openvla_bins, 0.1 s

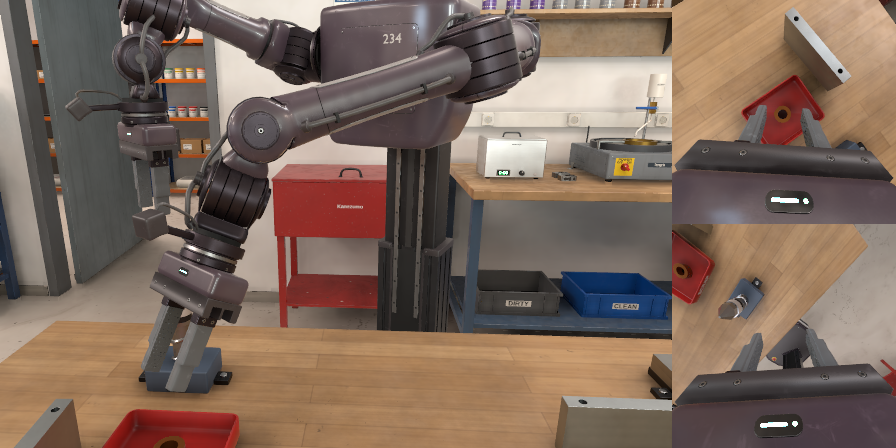R -280 -32 747, 0 96 27, -66 -21 73, 58. L -186 158 531, -34 94 -11, -73 -18 66, 46. Base. Camera 419, 0 -96 -27

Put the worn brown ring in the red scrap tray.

done
